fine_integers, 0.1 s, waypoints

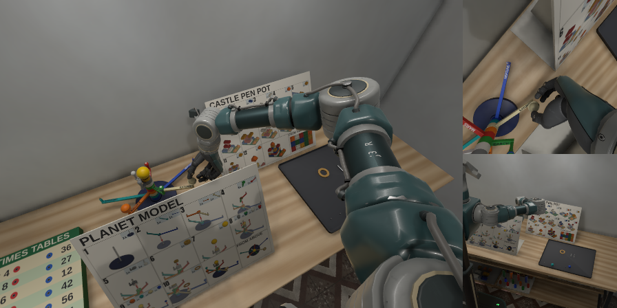R 548 -95 99, -7 70 -71, 6 -71 -70, 27, tips 15 26 124, 23 68 125, 6 68 125, -10 40 66, -21 39 59. Base. Head -24 50. Camera 125 -35 706, 59 -26 -77, -41 -91 0
54757,-9493,9884,-23607,-1059,599,2701,1518,2588,12400,2341,6797,12547,611,6781,12482,-968,4047,6599,-2102,3908,5920,0,0,0,-4191,8717

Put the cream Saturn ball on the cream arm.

54812,-9718,9894,-23628,-1045,604,2665,1444,2641,12407,2338,6805,12546,606,6690,12474,-976,4015,6556,-2077,3910,5935,11,21,-5,-4228,8724
